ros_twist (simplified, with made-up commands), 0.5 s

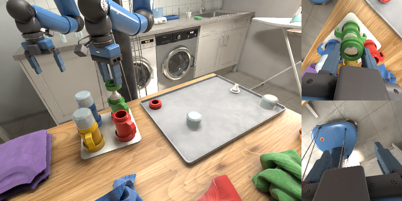R 289 -251 181, 0 0 -100, 0 -100 0, 94. L 447 44 182, 0 1 -100, 63 78 1, 48. Base. Camera 928 167 423, -81 1 -58, 7 100 -7

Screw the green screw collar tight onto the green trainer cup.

right_twist: {linear: {x: 0.000, y: 0.000, z: 0.000}, angular: {x: 0.00, y: 0.00, z: 0.00}}
right_gripper: {position: 0.094}
left_twist: {linear: {x: 0.000, y: -0.004, z: -0.004}, angular: {x: 0.00, y: 0.02, z: 0.02}}
left_gripper: {position: 0.038}
cmd_vel: {linear: {x: 0.000, y: 0.000}, angular: {z: 0.000}}
